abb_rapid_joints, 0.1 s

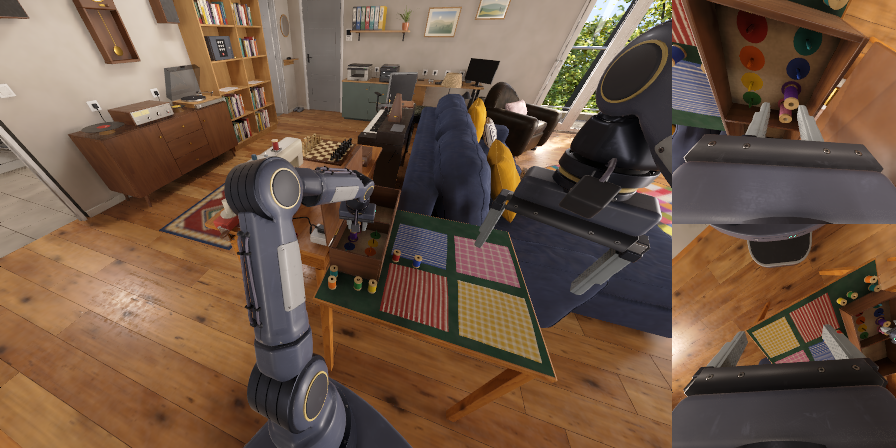R joints -57 30 -17 51 -7 113 39, 377 10 437, 0 0 -100, 0 100 0, 110. L joints 20 20 4 90 -34 48 30, 520 426 159, 29 18 -94, -53 85 0, 40. Torso joints 403. Base. Head 44 40. Camera 34 60 686, 55 53 -65, 70 -72 0
T_ROB_R: MoveAbsJ [-56.8,29.8,-17.2,51.1,-7.2,113.4,38.7], vmax, fine, tool0;
T_ROB_R: g_MoveTo 110.0;
T_ROB_L: MoveAbsJ [19.6,20.3,3.8,89.9,-33.6,47.7,30.4], vmax, fine, tool0;
T_ROB_L: g_MoveTo 39.5;
Set_torso [402.9];
Set_base [0.0,0.0,0.0];
Set_head [44.0,40.4];

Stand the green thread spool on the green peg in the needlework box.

T_ROB_L: MoveAbsJ [17.1,13.9,4.4,99.9,-34.9,45.8,32.2], vmax, fine, tool0;
